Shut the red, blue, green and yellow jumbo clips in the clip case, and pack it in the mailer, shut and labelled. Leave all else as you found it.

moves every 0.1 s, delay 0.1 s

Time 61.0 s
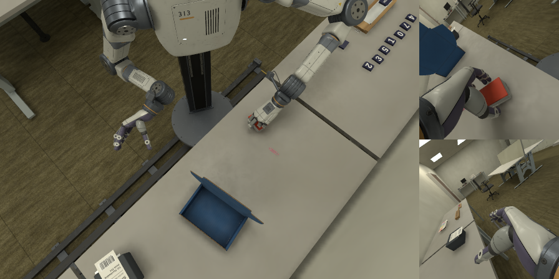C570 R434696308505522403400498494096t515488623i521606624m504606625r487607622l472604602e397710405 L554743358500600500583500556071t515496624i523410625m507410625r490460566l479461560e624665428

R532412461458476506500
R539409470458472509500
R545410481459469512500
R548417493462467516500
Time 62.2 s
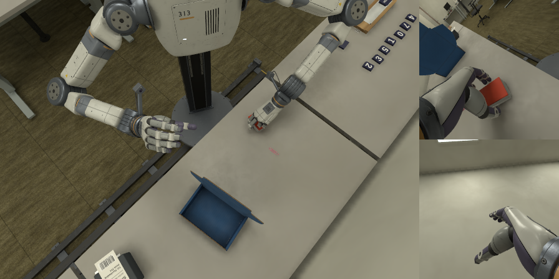C570 R490632302599496484489411455096t515488623i521606624m504606625r487607622l472604602e377679355 L554743358500600500583500556071t515496624i523410625m507410625r490460566l479461560e624665428

R510539476499507537500e494474485
R497536468500513535500e494474488
R486529463500516530500e494475490
R478521460500519525500e495478492
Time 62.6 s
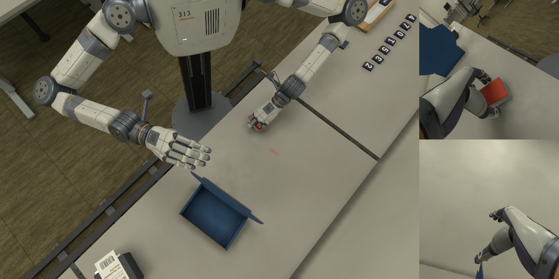C570 R495649293587545477532416457096t515488623i521606624m504606625r487607622l472604602e374669348 L554743358500600500583500556071t515496624i523410625m507410625r490460567l479461560e624665428

R472513460499521521500e496481494
R469506462498521517500e496483496
R468501466498520513500e496485497
R469498471498519510500e496487498
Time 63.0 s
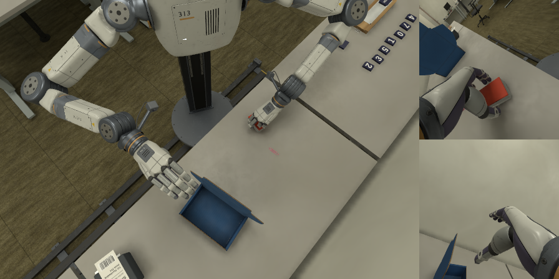C570 R484656276560567456543427447096t515488623i521606624m504606625r487607622l472604602e373661346 L554743358500600500583500556071t515496624i523410625m507410625r490460566l479461560e624665428

R472495476497516507500e497489499
R477494482497513506500e498492499
R483495487498510504500e499495499
R491497493499506502500e500497499
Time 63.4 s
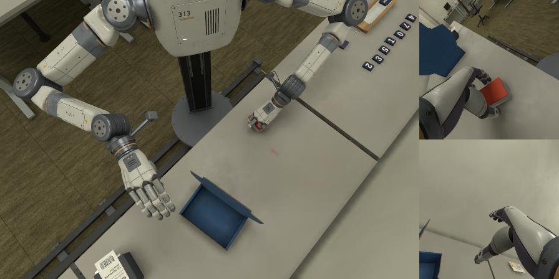C570 R471655264539571441537429440096t515488623i521606624m504606625r487607622l472604602e371656345 L554743358500600500583500556071t515496624i523410625m507410625r490460566l479461560e624666428

R497499497
hold
hold
hold
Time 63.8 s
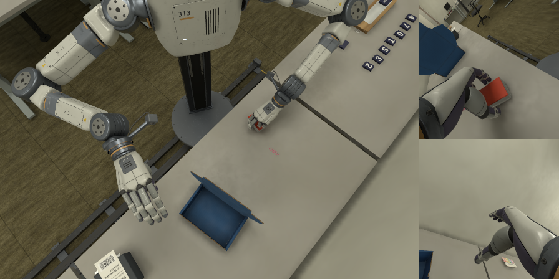C570 R469654263536571439536429439096t515488623i521606624m504606625r487607622l472604602e371655345 L554743358500600500583500556071t515496624i523410625m507410625r490460566l479461560e624665428

Re501504500
Re504514501
Re508523501
Re511528501
Re513531501
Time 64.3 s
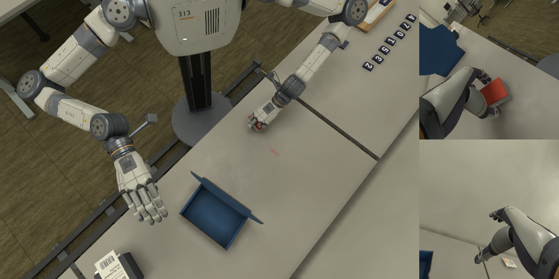C570 R469654263536571439536429439096t515488623i521606624m504606625r487607622l472604602e374663345 L554743358500600500583500556071t515496624i523410625m507410625r490460566l479461560e624665428

Re515532502
Re519534502
Re522535502
R500500500e525535502
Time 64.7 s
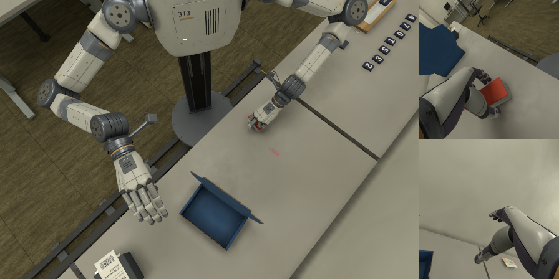C570 R469654263536571439536429439096t515488623i521606624m504606625r487607622l472604602e379673346 L554743358500600500583500556071t515496624i523410625m507410625r490460566l479461560e624665428

Re522528502
R500500500
hold
hold
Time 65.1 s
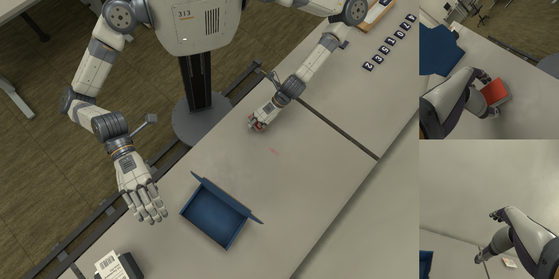C570 R469654263536571439536429439096t515488623i521606624m504606625r487607622l472604602e387683347 L554743358500600500583500556071t515496624i523410625m507410625r490460566l479461560e624665428

hold
hold
Ri501500500r500487501l500497502
Ri502500500m501500500r500460494l502476507
Ri502500500m502500500r502440468l506444494
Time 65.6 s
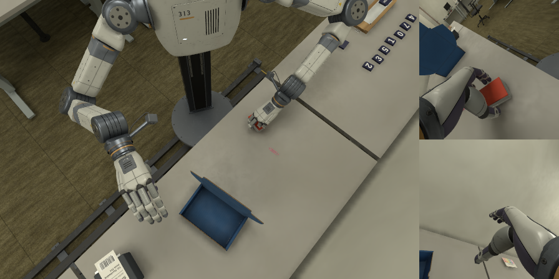C570 R469654263536571439536429439096t515488623i522606624m504606625r487597622l472602604e387683347 L554743358500600500583500556071t515496624i523410625m507410625r490460566l479461560e624665428

Rm502500500r503451451l507440465
Rr502478455l504465454
Rr501496477l501493469
hold
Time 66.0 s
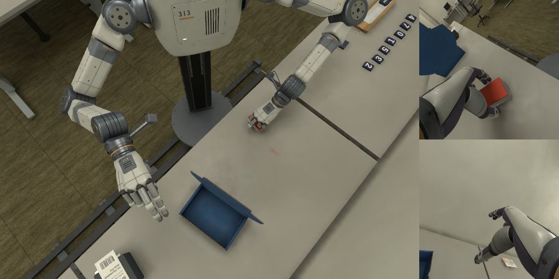C570 R469654263536571439536429439096t515488623i523606624m506606625r490540571l478537568e387683347 L554743358500600500583500556071t515496624i523410625m507410625r490460566l479461560e624665428

Rt500502501i500497501m500498500r500500497l501501495 Lt500496500i500503500m500502500
R501508500503498501500t500512501i500485501m500488500 L500501500t500493500i500505500m500505500
R502519499506496502500t500511501m500488500 L500502500i500505500m500505500
R503532499510493504500t500513500i501489500m500488500l500500499 L500503500t500495500i500505500m500505500
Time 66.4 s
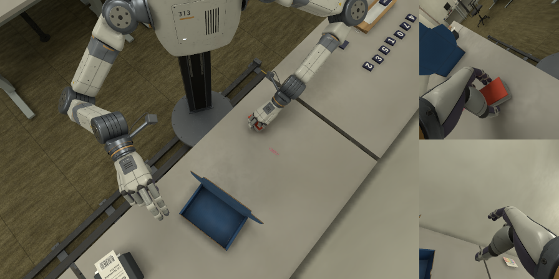C570 R470656263536573442538431438086t515496624i523595626m506599625r490540566l479539561e386683347 L554743358500600500583500556063t515492624i523414625m506413625r490460566l479461560e624665428

R504541498514491505500t500512500i501490500m500488500 Lt500495500i500505500m500505500
R505545498516490505500t500513500i500489500m500488500 L500501500i500505500m500505500
R505548498517490505500t500514500i500489500m500488500 L500501500t500496500i500505500m500505500
R506548499516489505500t500501500i500500499m500496500 Lt500501500i500505500m500505500
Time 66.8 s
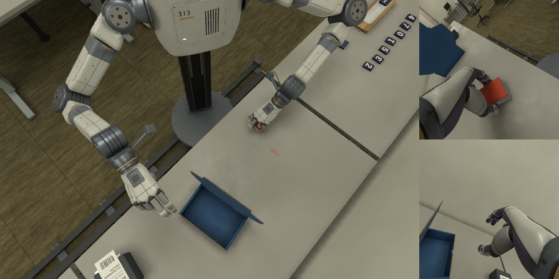C570 R471673263537584461550447432056t515511624i524581626m506583625r490540566l479539560e383679347 L554744358500600500583500556053t515487624i523420625m506419626r490460566l479461560e624666428

R506548499516489506500t500505500i500498500m500498500r500501499l500500499 L500501500t500498500i500501500m500501500
R506547498516490506500t500503500i500496500m500495500r500501500 L500499500t501490499i500502500m500503499r500499498l500500498
R506547498516490505500i500495500 L500496500t501482498i500505499m500505498r500500497l501500497
R506548498516489505500t500501500i500499500m500499500r500500501 L500492499t501482498i499507499m500507498
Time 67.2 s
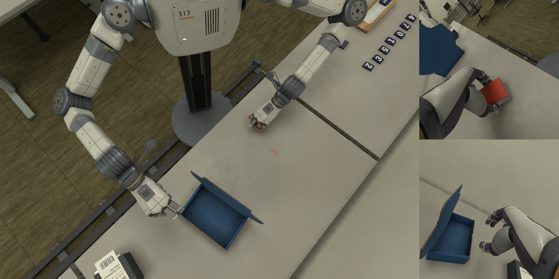C570 R474695263533594490565469430044t515517624i524576625m506576625r490541566l478539559e387679342 L554743358500600500583500556050t515485624i524421625m507421625r490460565l479461558e624666428

R506549498517489506500t500508499i499496499m500497499r500500499l501500499 L500488498500499500500t501482497i499510499m499510498r500500497l501499497
R507548498516490506500t500501500i500499500m500499500r500499500l501500500 L500487496500493500500r500500497
R507547498516490505500t500506499i500496500m500495499r500500499 L501489494500486500500r500500497l501500498
R506542499514491505500t500498500i500501500m500500501r500500501l500500501 L501490493500481500500m500509498r500500497l500500498
